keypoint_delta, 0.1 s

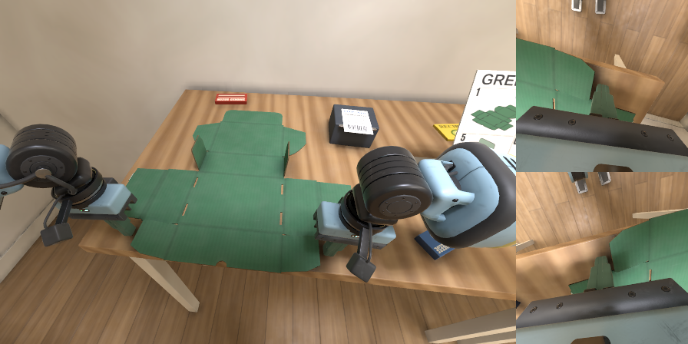R 141 419 181, -12 99 2, -99 -12 10, 0. L -274 420 224, 13 99 -2, -99 13 11, 0. Base. Head 1 47. Camera 1300, 0 74 68, 100 0 0

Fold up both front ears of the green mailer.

R504506499495501502495500502 L495506501505501500505500500 B500500500 E501500
